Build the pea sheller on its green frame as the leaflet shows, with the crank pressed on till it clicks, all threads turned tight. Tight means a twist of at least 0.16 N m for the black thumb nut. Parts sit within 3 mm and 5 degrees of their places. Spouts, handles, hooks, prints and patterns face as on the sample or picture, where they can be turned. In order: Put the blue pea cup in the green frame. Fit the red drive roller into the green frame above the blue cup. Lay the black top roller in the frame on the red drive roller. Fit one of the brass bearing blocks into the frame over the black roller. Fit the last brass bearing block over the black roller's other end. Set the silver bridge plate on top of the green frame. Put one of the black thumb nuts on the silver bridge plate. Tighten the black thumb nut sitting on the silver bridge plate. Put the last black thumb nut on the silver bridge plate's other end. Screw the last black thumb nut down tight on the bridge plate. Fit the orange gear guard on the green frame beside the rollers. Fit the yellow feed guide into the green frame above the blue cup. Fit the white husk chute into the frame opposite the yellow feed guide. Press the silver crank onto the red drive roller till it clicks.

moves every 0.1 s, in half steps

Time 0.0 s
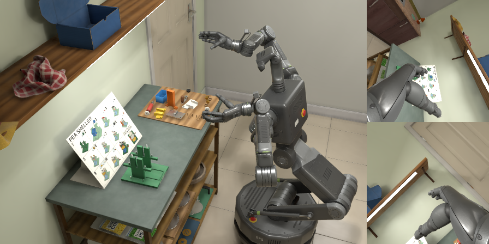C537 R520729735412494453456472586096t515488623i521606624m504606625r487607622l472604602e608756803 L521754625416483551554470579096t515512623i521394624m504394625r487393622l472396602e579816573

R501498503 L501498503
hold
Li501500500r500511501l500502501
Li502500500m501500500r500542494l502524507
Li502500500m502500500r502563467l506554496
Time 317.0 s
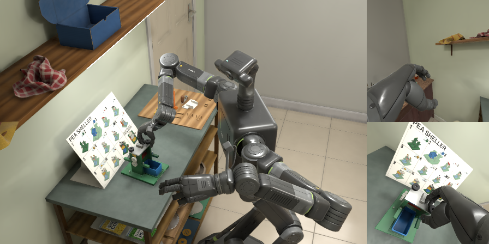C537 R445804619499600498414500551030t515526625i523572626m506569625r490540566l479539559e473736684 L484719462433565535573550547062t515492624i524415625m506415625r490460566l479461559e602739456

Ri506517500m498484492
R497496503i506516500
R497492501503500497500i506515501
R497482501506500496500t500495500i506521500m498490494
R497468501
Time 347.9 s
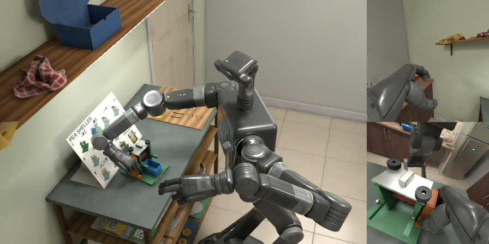C537 R427829605517594528586500448033t515514624i515580626m506544569r490541560l478540555e456759637 L483719462433565535573550547062t515492624i524415625m506415625r490460566l479461559e602739456

Rr500500504l500500503
Rm500500503r500500502l500500502
Ri500499500r500500502
hold
Rr500499501l501500501
hold
R499492502l500499501
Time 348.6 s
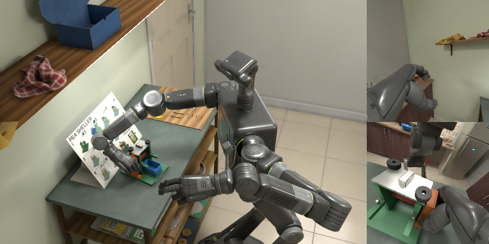C537 R427829605517594528586500448033t515514624i515579626m506544574r490540566l479540559e456759637 L483719462433565535573550547062t515492624i524415625m506415625r490460566l479461559e602739456

R500480500l500499501
R498458499t500495500i500506500
R496436499t500493500i500508500
R495412496e495448509
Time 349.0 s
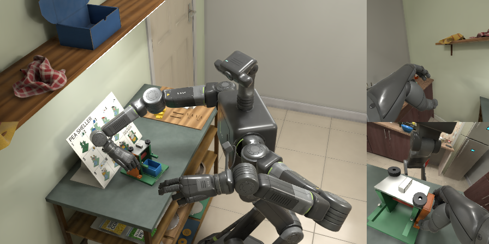C537 R426822604517594528586500448039t515510624i515584626m506544574r490540566l479539560e456755639 L483719462433565535573550547062t515492624i524415625m506415625r490460566l479461559e602739456

R495396490e497438503
R496384488500506500500
R496382488500514500500t500499500
R497392501497528501500
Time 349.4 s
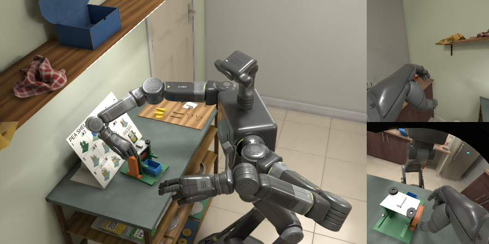C537 R425804602517594528584500446043t515507624i515587626m506544574r490540566l479539560e456743641 L483719462433565535573550547062t515492624i524415625m506415625r490460566l479461559e602739456

R501410522495544503500e514448572
R507430542495556503500
R510444552494560504500
R513452555496560505500
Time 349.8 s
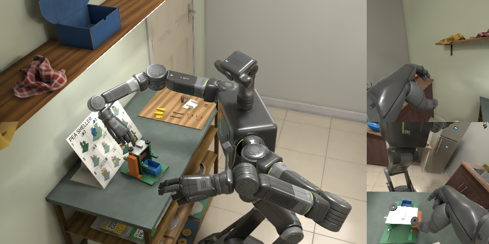C537 R426786607523596518561500421044t515506624i515587626m506544574r490540566l479539560e460734658 L483719462433565535573550547062t515492624i524415625m506415625r490460566l479461559e601739456

R514456558496560505500
R516460560498560506500e560476609
R515464562497558508500e569478603
R516468565497558508500e576484600
